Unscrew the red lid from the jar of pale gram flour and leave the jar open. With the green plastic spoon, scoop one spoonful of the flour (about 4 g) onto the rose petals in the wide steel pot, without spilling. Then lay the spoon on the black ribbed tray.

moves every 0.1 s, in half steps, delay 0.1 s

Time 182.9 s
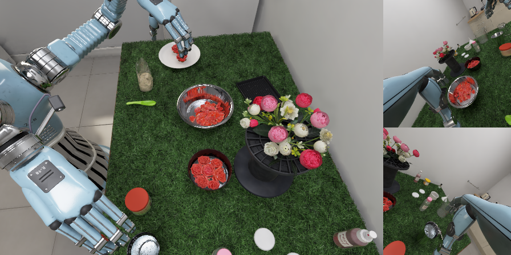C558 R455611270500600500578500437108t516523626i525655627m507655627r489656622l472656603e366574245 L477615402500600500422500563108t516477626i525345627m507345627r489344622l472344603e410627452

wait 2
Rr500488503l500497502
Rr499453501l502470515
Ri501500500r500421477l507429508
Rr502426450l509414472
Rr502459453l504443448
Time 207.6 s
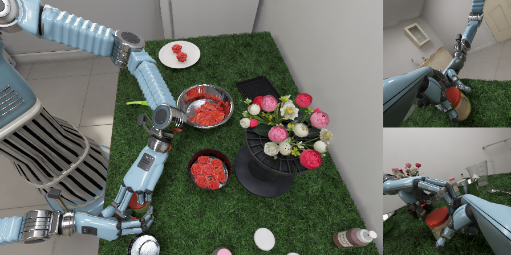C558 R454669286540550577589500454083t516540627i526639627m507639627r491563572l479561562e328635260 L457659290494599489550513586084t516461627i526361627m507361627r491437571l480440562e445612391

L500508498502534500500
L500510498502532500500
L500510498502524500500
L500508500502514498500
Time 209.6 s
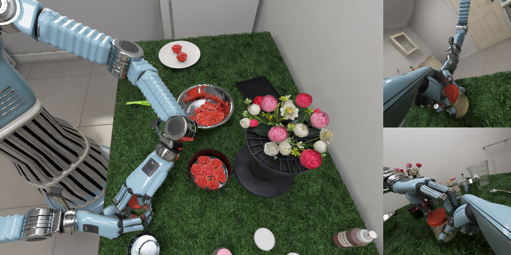C558 R454669287540550577589500454060t515553628i526630627m507629627r491563567l480561558e329636261 L457662291493599491563512577065t516450629i526369627m507369627r491438564l480439556e446611379

Rr500500496l500500497 L498504502500464500500r500500496l500500497
Rr499500496l500500497 L497502504498464500500
L497502504498462500500r500499498l500499498
Rr499500496l500500497 L498504502500462500500
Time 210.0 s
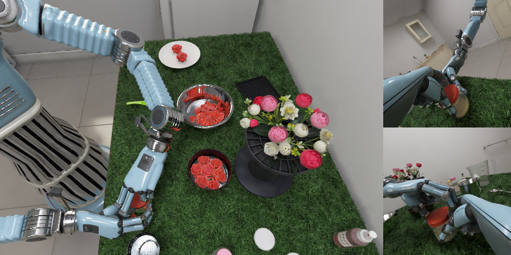C558 R454669288540550577589500454060t515553628i526630627m507628627r491562562l479561554e329635260 L457661291496599489539511591065t516450629i526369627m507369627r491438560l479439552e444612393

R500500500 L498504502500462500500r499498499l500498498
Rt502513500r500501498l500501498 L498504502500462500500e500482541
L498504502500462500500
Rr500502499l500501499 L498504502498462500500r500498499
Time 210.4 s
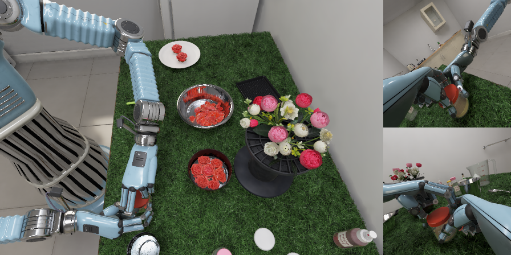C558 R454669288540550577589500454059t515553628i525630627m507628628r490562559l478562552e329635260 L457661291499599489512511599065t515450629i526369627m508369627r490437558l478437551e444610402

L496504501498464502500
L494504499500464502500
Rt503513500r499502499 L496504497500462500500
L496502499500460500500t503487499m499511499r499500500
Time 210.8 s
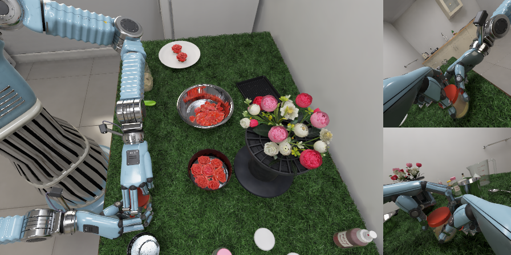C558 R454669288539550577589500455059t515554628i525629627m507628628r491564558l478563551e329635260 L456661291502599488486512598065t515450629i526369627m507369627r491435558l478437550e442611407

L496504499500462500500
L498504498500462500500
L498502498500462498500
L496502497500462498500
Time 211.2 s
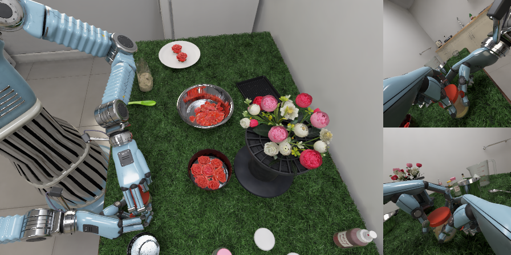C558 R454669288540550577589499454058t515554629i526629627m507628628r490565558l478563551e329635260 L456661291504599490458511590065t516451628i526369627m507369627r490435558l478437550e433625406

L496502497498462498500
L496502499498462498500
L498502498500462500500
L496502497500462500500
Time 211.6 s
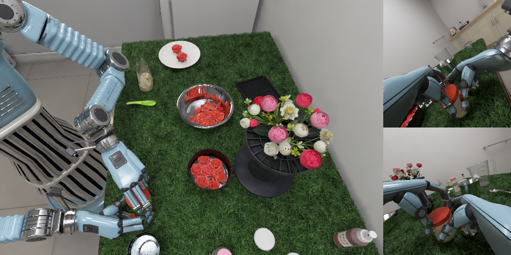C558 R454669288540550577589499454058t515554629i526629627m507628628r490565558l478563551e329635260 L455661291508599491435511575065t516450628i526369627m506368627r490435558l478437550e424636399

L496504497500462498500
L496504497500462498500
L496504497500464498500
L496504497500470498500
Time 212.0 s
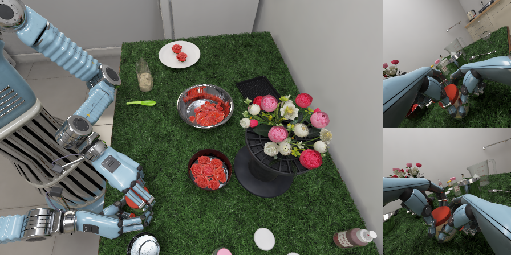C558 R454669288540550577589500454058t516554629i525629627m507628628r490565558l478563551e329635261 L455661290510599494417512554065t517450628i526369627m506368627r490435558l478437550e416643388

L498502498500478500500
L498500500500488500500
L498498500
L498492500
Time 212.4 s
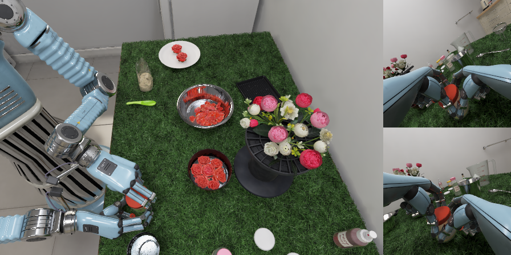C558 R454669288540550577589500454058t516554629i525629627m507628628r490565558l478563551e329635261 L455661290511599495410512542065t517450628i526369627m506368627r490435558l478437550e412646381

L498488500
hold
hold
hold
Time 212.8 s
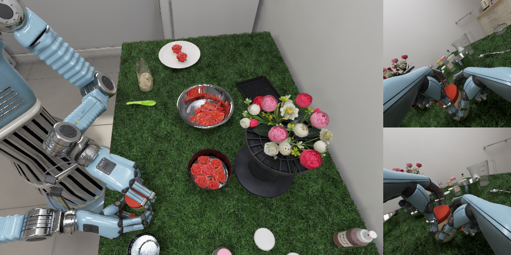C558 R454669288540550577589500454058t517554629i525629627m507627628r490565558l478563551e329635261 L455659290511599495410512542065t517450628i526369627m506368627r490435558l478437550e412645380

hold
hold
hold
hold
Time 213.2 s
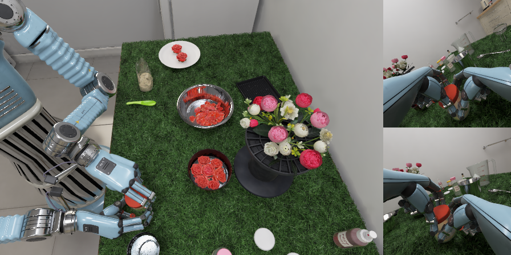C558 R454669288540550577589500454058t517554629i525629627m507627628r490565558l478563551e329635261 L455659290511599495410512542065t517450628i526369627m506368627r490435558l478437550e412645380

L500492500t500488500
L500484500
L500472500
L500464500
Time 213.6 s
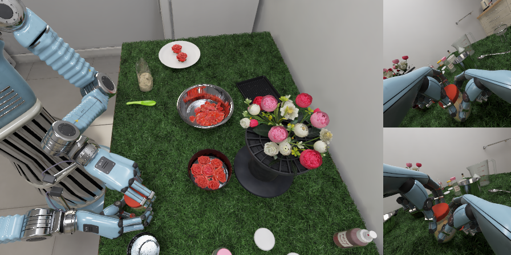C558 R454669288540550577589500454058t517554629i525629627m507627628r490565558l478563551e329635261 L455657290511599495410512542065t517450628i526369627m506369627r490435558l478437550e412645380

L501460506502508500500e524486503
L501462516502518500500
L506474534504528501500
L507488548504534503500
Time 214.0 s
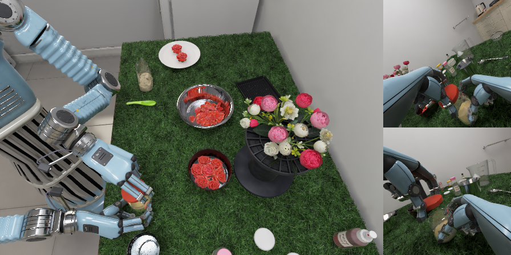C558 R454669288540550577589500454058t517554629i525629627m507627628r490565558l478563551e329635261 L455649293510599495415512551065t516450628i526369627m506369627r490435558l478437550e417643381

L509498561502534502500
L507504567502534502500
L507508569504536503500
L509508569504536501500
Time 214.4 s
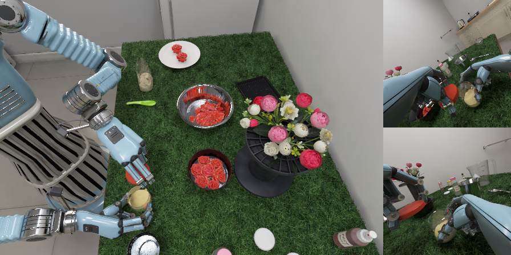C558 R454669288540550577589500454058t517554629i525629627m507627628r490565558l478563551e329635261 L457649306508600495431509572065t516450628i526369627m506369627r490435558l478437550e421638402

L509508569502536502500
L509510569502536502500
L509512569504534503500
L507512569504534503500
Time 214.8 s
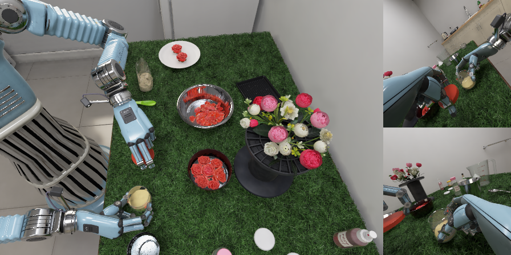C558 R454669288540550577589500454058t517554629i525629627m507627628r490565558l478563551e329635261 L458651321506600496454506588065t516450628i526369627m506369627r490435558l478437550e422624426

L508516563504536503500
L508522554502534502500
L508530544502534502500
L508538532504534503500
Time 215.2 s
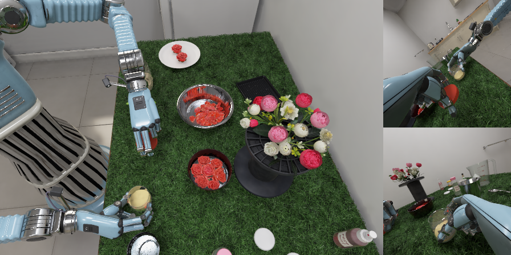C558 R454669288540550577589500454058t517554629i525629627m507627628r490565558l478563551e329635261 L459655334503600497479504598065t516450628i526369627m506369627r490435558l478437550e423604440

Rt500512499i500488500m499490499 L508544520504534503500
L502548509504534503500
L500546502504534501500
L500542500504534501500
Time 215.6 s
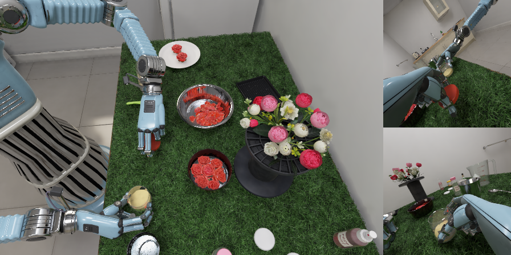C558 R454669288540550577589500454059t517553629i526629627m506627628r490565558l478563551e329635261 L460665338501600498505502600065t516450628i526369627m506369627r490435558l478437550e426605438

L500532500502530500500
L498524500502524500500
L498516500
L500510500
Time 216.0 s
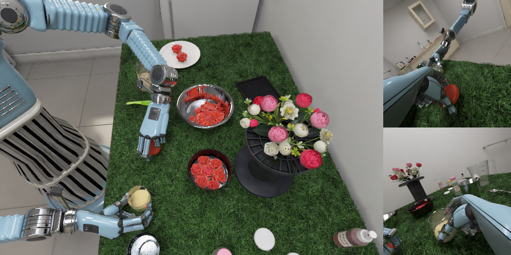C558 R454669288540550577589500454059t516553629i526629627m506627628r490565558l478563551e329635261 L460672337500600499526500597065t516450628i526369627m506369627r490435558l478437550e428612430

L500506500
hold
L500500500
hold
Lt499491500i499509500m501508499
Lt500497500i500503500m500503500
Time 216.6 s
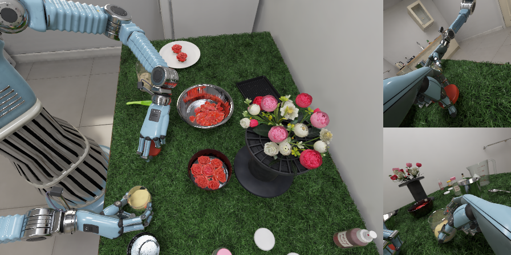C558 R454669288540550577589500454059t516553628i526629627m506627628r490565558l478563551e329635261 L460673337500600500525500597065t516450628i526369627m506369627r490435558l478437550e428613429

Lt500501500i500499500m500499500
Lt501503500i500497500m500497500
Lt500505500i500495500m500495500
Lt500509499i500493500m500493500r500501506l501502504
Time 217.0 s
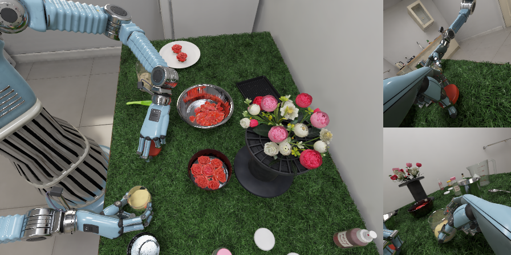C558 R454669288540550577589500454059t516553628i526629627m506627628r490565558l478563551e329635261 L460673338500600500525500597069t516452628i526367627m507366627r490435558l478437550e428613429

Lt500507499i500497500m500497500r500501505l502504506
Lt500504500r500501509l501501505
Lm500502500r500500505l501500503
Lm500501500r501499505l500500502
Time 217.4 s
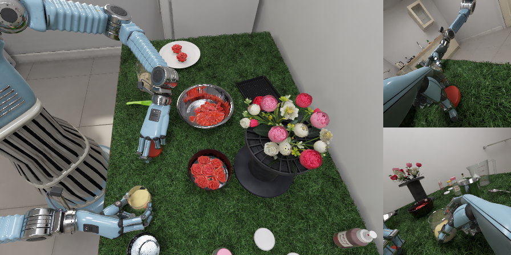C558 R454669288540550577589500454059t516553628i526629627m506627628r490565558l478563551e329635261 L460673338500600500525500597081t516459627i526362627m507361627r490437564l479440556e428613429

Lr501500503l500500502
Lr500500503l500500502
Lr499500503l501500502
L500496500l501499502
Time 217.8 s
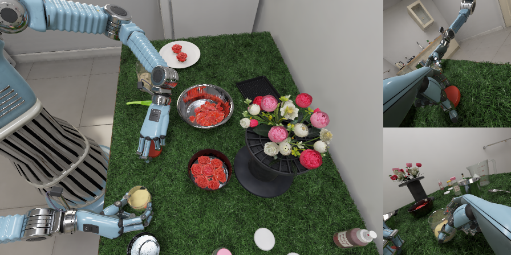C558 R454669288540550577589500454059t516553628i526629627m506627628r490565558l478563551e329635261 L460673338500600500525500597082t516460628i526362627m507362627r491437570l478440559e428613429

L500492500l501499502
L500482500l501500502
L498472500
L498458500l501500501
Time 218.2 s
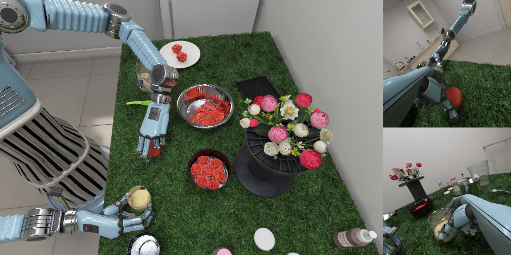C558 R454669288540550577589500454059t516553628i526629627m506627628r490565558l478563551e329635261 L460670337500600500525500597082t516460628i526362627m507362627r490436572l479439562e429612430

L500450500
L500466500500502500500
hold
hold
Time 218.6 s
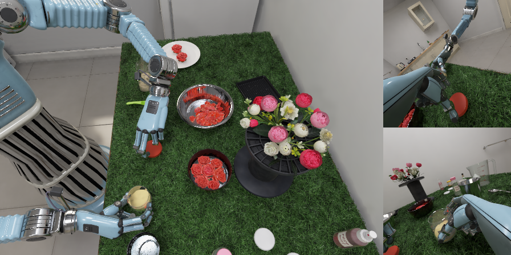C558 R454669288540550577589500454059t516553628i526629627m506627628r490565558l478563551e329635261 L460662337500600500526500597082t516460628i526362627m507362627r490436572l480439562e430607432

hold
L499492504500508500500t500495500i500506500m500506500
L498486508500520500500t500489500i500512500m500512500
L498482510500528500500t500489500i500512500m500512500
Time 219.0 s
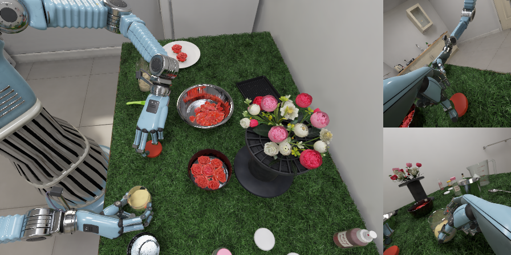C558 R454669288540550577589500454059t516553628i526629627m506627628r490565558l478563551e329635261 L460661338500600500531500595075t516457628i526366627m507366627r490436572l480439562e430607431

L498478510500534500500t500488500i500512500m500512500e525488476
L497476514500536500500t500488499i500512500m500512500
L497478518502536500500t500488499i500512500m500512500
L494484521502536500500t500489499i500505500m500505500
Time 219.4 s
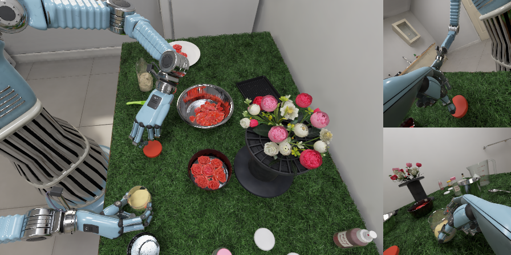C558 R454669288540550577589500454059t516553628i526629627m506627628r490565558l478563551e329636261 L460657341501600499554500584043t516441627i526382627m507382627r490436572l480439562e435605427

L491488525500536500500t500495499i500505500m500505500
L490490529500536500500t500499500i500501500m500501500
L488492528502536500500t500495500i499505500m500505499r500501498l500500499
L488496528502536500500t500497500i500502500m500502500r500501499l501500500
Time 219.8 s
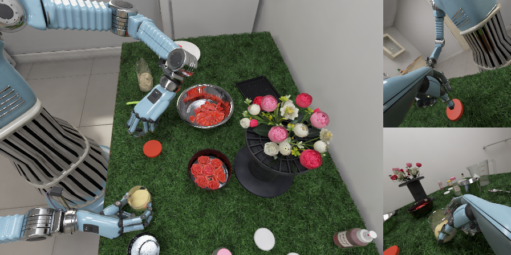C558 R454669288540550577589500454059t516553628i526629627m506627628r490565558l478563551e329636261 L458654347501600499575500566030t516435627i526388627m507388627r490436572l480439562e438604422

L488496528502536500500t500492499i499505500m500505499r500500497l501500498
L488496528502536500500t500501499i500499500m500499500r500500501l501500501
L488498528502536500500t500503500
L488498528502536500500
